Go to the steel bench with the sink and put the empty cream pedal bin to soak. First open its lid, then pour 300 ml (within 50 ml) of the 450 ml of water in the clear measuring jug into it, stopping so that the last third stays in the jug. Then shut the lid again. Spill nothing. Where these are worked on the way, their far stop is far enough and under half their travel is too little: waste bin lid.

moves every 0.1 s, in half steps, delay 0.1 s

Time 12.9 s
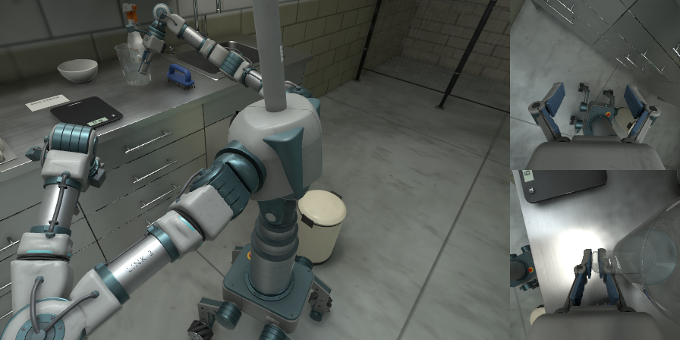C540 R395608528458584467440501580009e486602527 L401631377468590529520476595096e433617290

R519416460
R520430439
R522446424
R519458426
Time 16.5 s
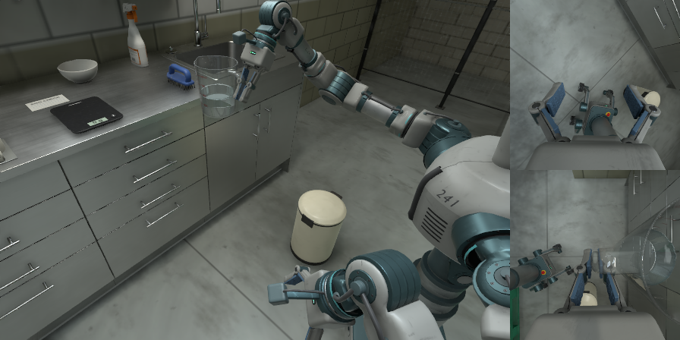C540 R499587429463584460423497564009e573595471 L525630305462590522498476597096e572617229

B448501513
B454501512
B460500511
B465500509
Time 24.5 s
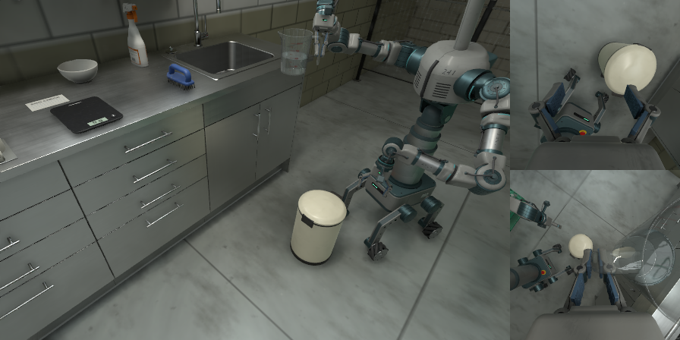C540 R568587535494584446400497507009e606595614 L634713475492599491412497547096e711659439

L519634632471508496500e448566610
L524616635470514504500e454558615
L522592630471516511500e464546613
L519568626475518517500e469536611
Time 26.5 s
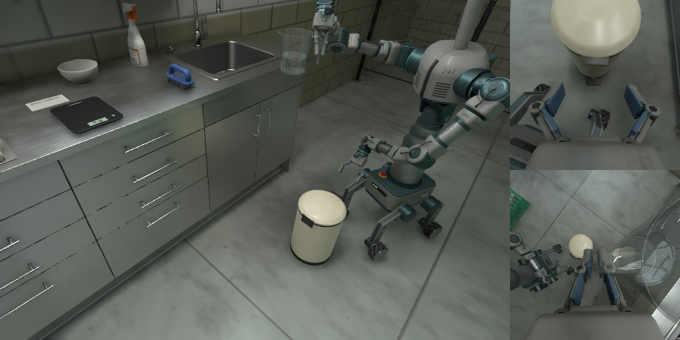C540 R568587536494584446400497507009e606595613 L638752545454577455430500571096e692681501

hold
L495506491
L487516484499502502500
L478528475
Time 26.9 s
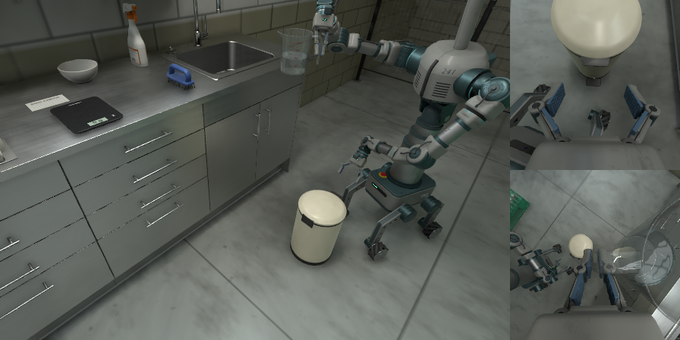C540 R568587536494584446400497507009e606595613 L637754543454577455430500572096e692681501

L471538466
L468544462
L469546465
L473540473
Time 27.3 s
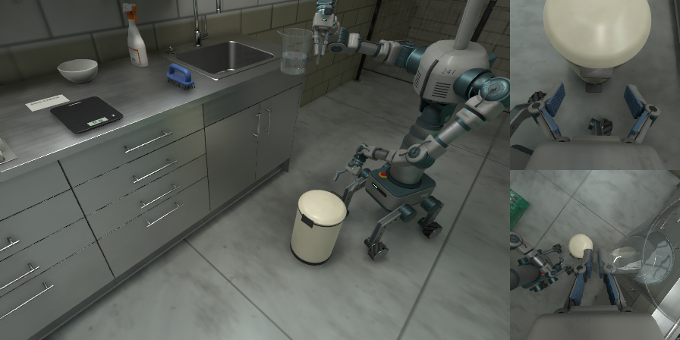C540 R568587536494584446400497507009e606595613 L630763536454576455430501572096e691681501

L477534477
L484528482
L490518487
L496508494
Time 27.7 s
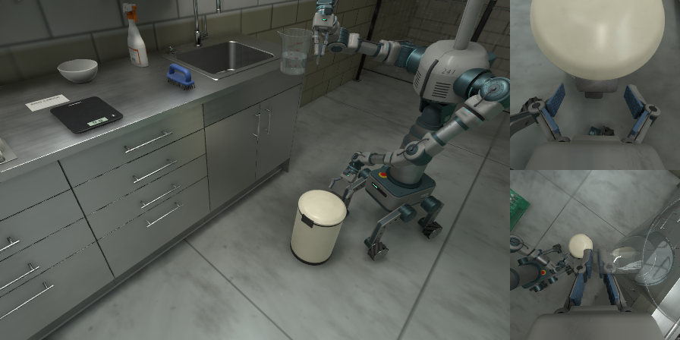C540 R568587536494584446400497507009e606595613 L625771531454576455431500572096e691680507

hold
hold
L501496498500500500470
hold
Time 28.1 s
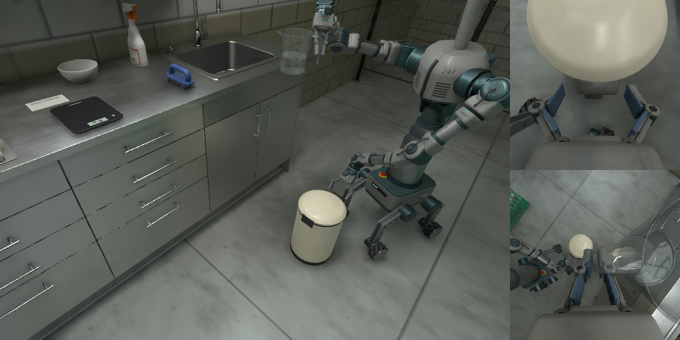C540 R568587536494584446400497507009e606595613 L625772531454576455431500572096e691680507

hold
hold
hold
hold
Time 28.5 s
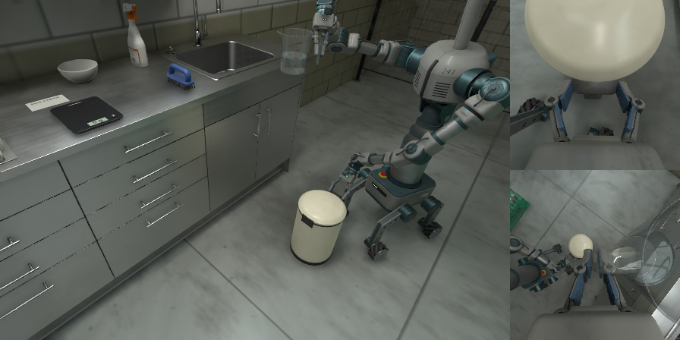C540 R568587536494584446400497507009e606595613 L625772531453577456431500572072e690680507

hold
L505498493500500500490
hold
hold
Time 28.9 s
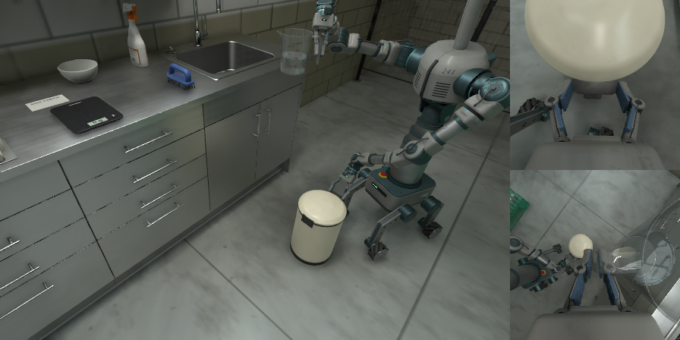C540 R568587536494584446400497507009e606595613 L625772531453577456431500572072e690680507

hold
hold
L503482493500498500500
L500462491501498498500
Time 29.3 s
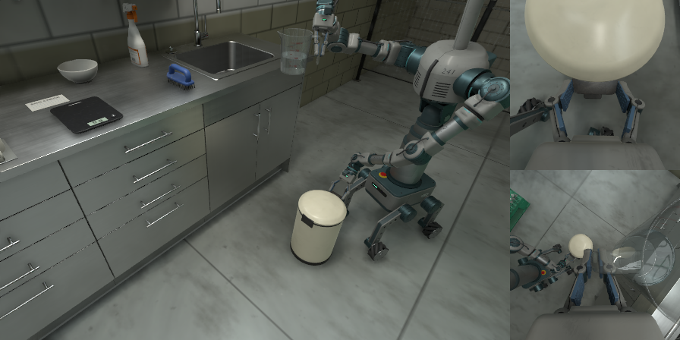C540 R568587536494584446400497507009e606595613 L625770531454577456431500572072e690680505

L497438488503498497500
L490420483503498497500e477482438
L484408476503498497500
L476402470503498497500
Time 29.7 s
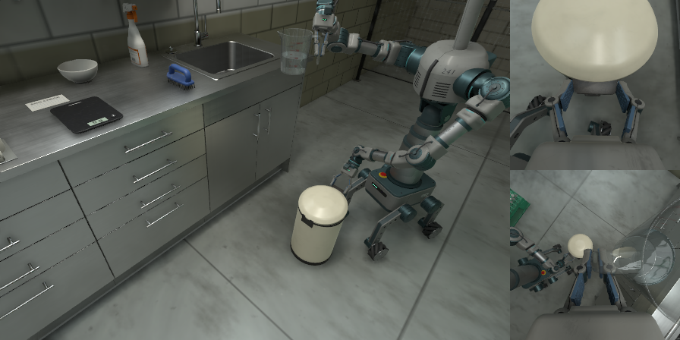C540 R568587536494584446400497507009e606595613 L624757530456580459431500572072e688678495

L468404462503498497500
L464410458502498496500
L455414452502498494500
L451418448504498495500
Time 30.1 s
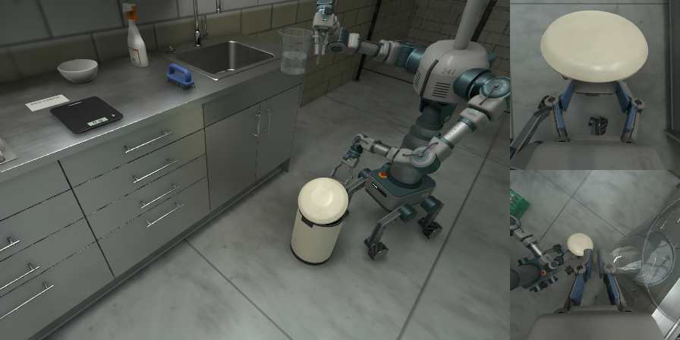C540 R568587536494584446400497507009e606595613 L616735523461584463431500572072e682670479

L444424443504498495500
L441432440504498495500
L435440433504498495500
L432448431504498495500
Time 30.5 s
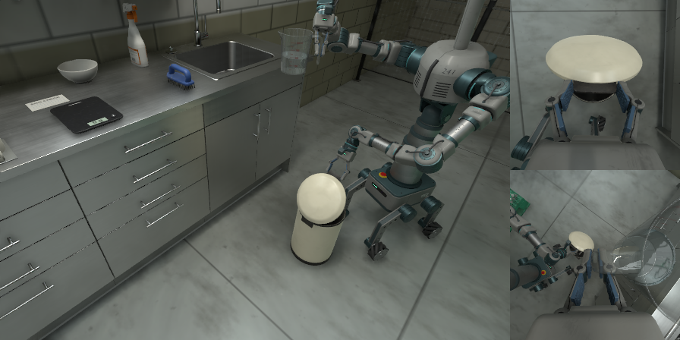C540 R568587536494584446400497507009e606595613 L606720513464587466431500572072e678663472

L431458428504498495500
L429468428504498495500
L427478427504498495500
L432488431504498495500
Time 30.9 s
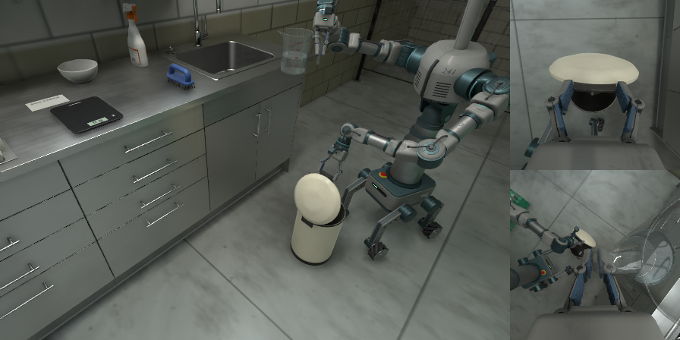C540 R568587536494584446400497507009e606595614 L591710499469590469431500572072e673654467

L442498438504498495500
L452506449503498497500
L465510461503498499500
L478510471503498499500
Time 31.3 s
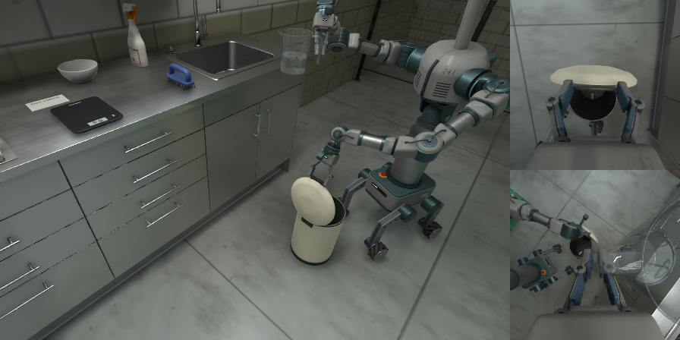C540 R568587536494584446400497507009e606595614 L579707486472592473431500572072e668647469

L492510483
hold
hold
hold
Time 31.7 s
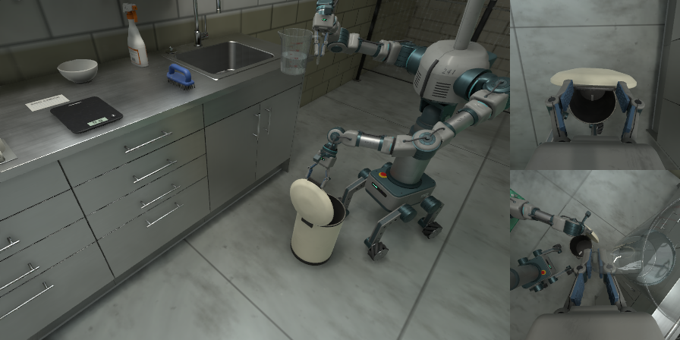C540 R568587536494584446400497507009e606595614 L576707484472592473431500572072e666646471

L503496499500500500500
hold
hold
hold
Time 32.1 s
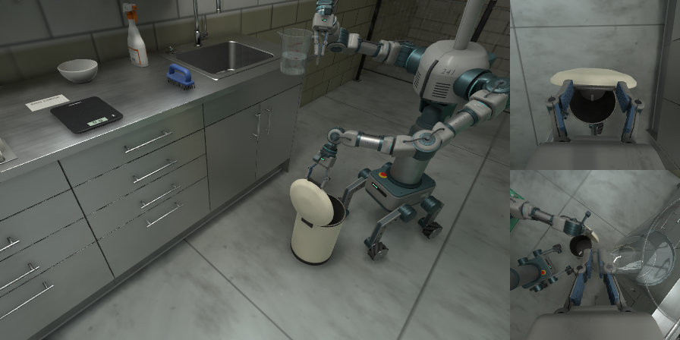C540 R568587536494584446400497507009e606595614 L576707484472592473431500572072e666646470

hold
L504496500500500500524
hold
hold
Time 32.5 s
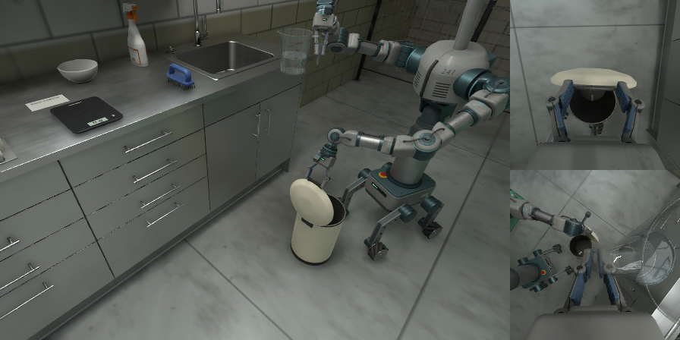C540 R568587536494584446400497507009e606595614 L576707484472592473431500572080e666646470

hold
L503496499
hold
R507496499 L504494502
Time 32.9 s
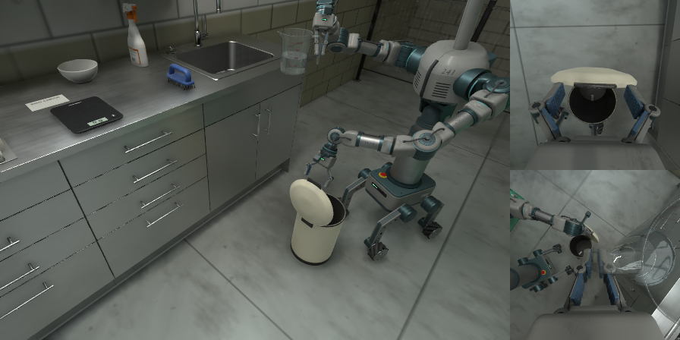C540 R568587536494584446400497507009e606595614 L576707484472592473431500572096e666646471

R512506497 L509488504
R519520495499500502500 L515474505500498500500
R530538491501500498500 L521448502
R540550489501498498500 L521430492
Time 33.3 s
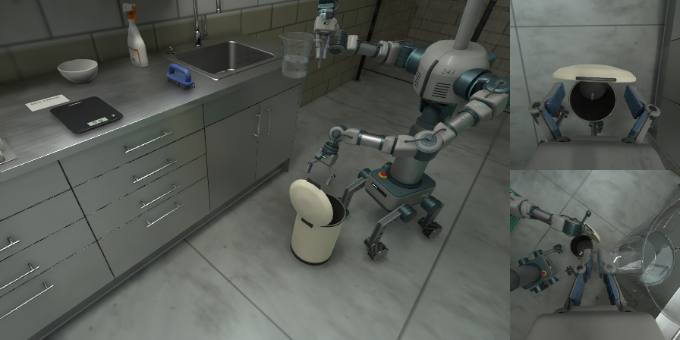C540 R570591535495584446400498507009e606597615 L578704485473592473430500571096e667646469

R550566485499498497500 L510436456
R556576481500498496500 L500450426
R557582479501498494500 L492466414
R557582479500498496500 L490480424503500499500
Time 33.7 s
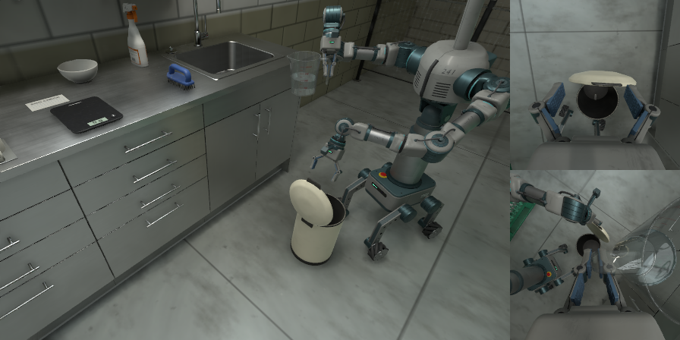C540 R581608532500584445400504506009e605609620 L579691474473592473430500571096e669641460

R558582482500500496500 L494486443
R559582484500500496500 L498490464
R560584482500498496500 L501492483
R557582483500498496500
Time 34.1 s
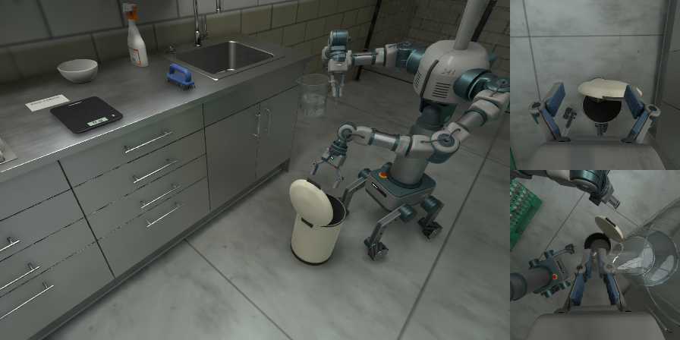C540 R595630527506583445401510505009e608625624 L578689463473593474430500571096e671638456

R558584482501498494500 L503496499
R558582482501500494500
R558582482502500496500
R558584482502498496500
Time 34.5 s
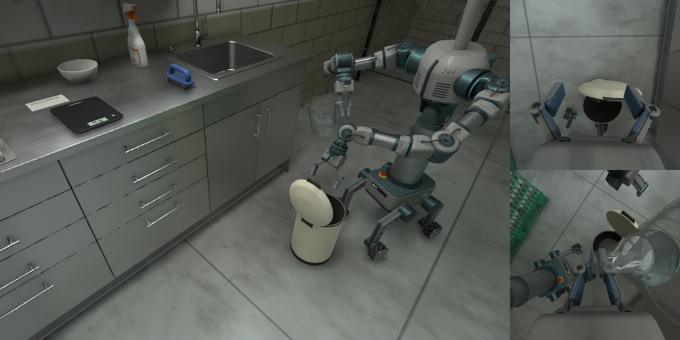C540 R606648524511583445401516505009e611634625 L577689463473593474430500571096e671638456

R557582483500498496500
R559584484500500496500
R557582483500500496500
R560584482500498496500
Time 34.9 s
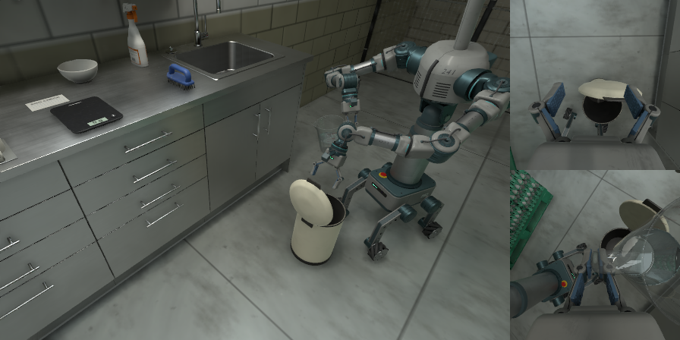C540 R619667520516582445402522504009e615645626 L577689463473593474430500571096e671638456

R558582482500500496500
R557582483500500496500
R557582485500500496500
R557584483501500494500
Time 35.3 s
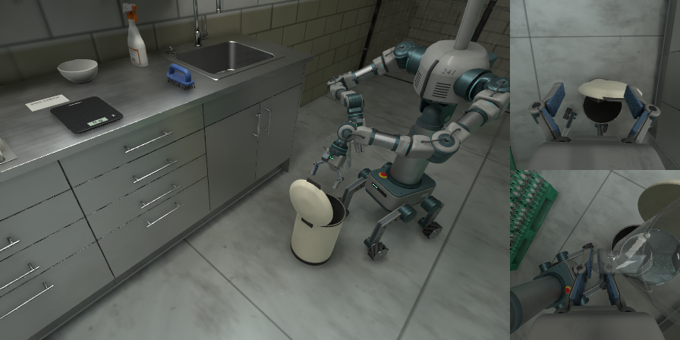C540 R631687516522580445404528502009e622657625 L577689463473593474430500571096e671638457

R557586483502500494500
R557582483502500496500
R557582483499500497500
R557584483500498496500
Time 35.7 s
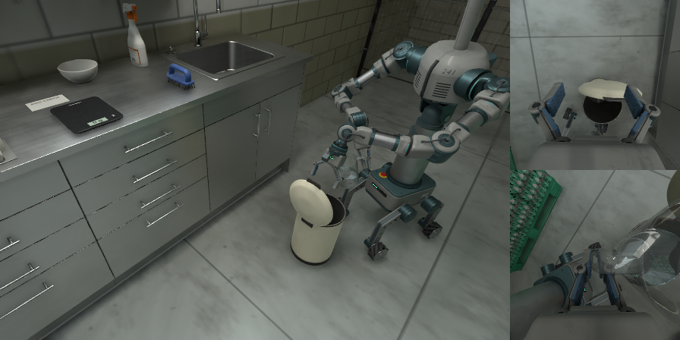C540 R645709511528579445406535502009e632669621 L578689463473593474430500571096e671638457

R554582486502498496500
R552576486502500496500
R547566488499500497500
R534552491500500500500
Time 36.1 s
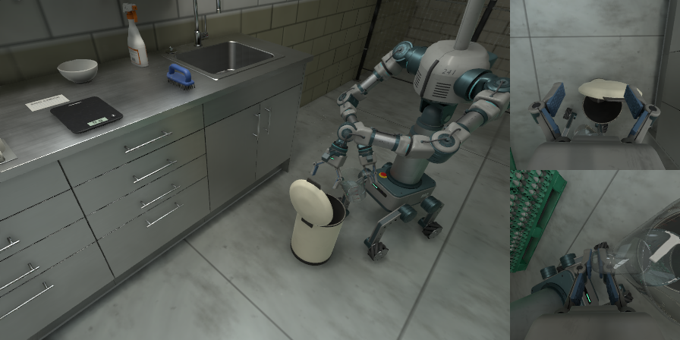C540 R656726508533577445408540501009e639675618 L578689463473593474430500571096e670638457

R524536495500502500500
R517520496
R507506499501500503500
hold
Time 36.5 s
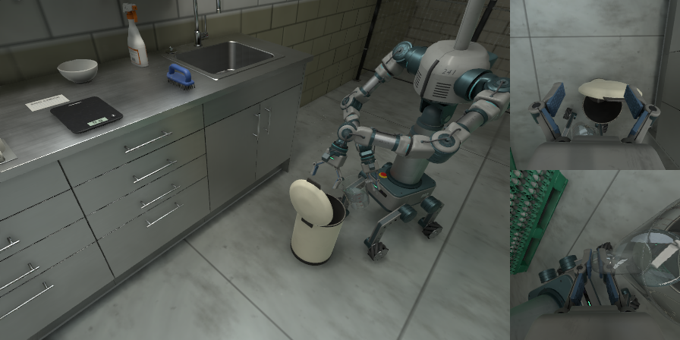C540 R661734507534576445409542501009e644679616 L578689463473593474430500571096e670638457

hold
R501494503
hold
hold
